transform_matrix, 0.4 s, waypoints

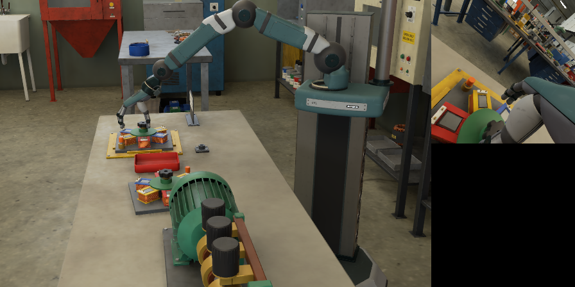R 305 -670 82, 0 0 -100, 33 -94 0, 84, tips 18 -5 124, 21 94 125, 4 94 125. Base. Camera 1955 343 681, -87 -36 -33, -38 92 -1
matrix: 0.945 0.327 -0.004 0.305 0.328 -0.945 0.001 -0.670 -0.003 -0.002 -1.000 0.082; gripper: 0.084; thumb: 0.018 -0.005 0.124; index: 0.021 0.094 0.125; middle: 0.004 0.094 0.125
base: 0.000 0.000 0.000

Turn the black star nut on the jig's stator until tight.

matrix: 0.942 0.336 -0.003 0.314 0.336 -0.942 0.002 -0.675 -0.002 -0.003 -1.000 0.083; gripper: 0.068; thumb: 0.016 0.006 0.125; middle: 0.004 0.095 0.125
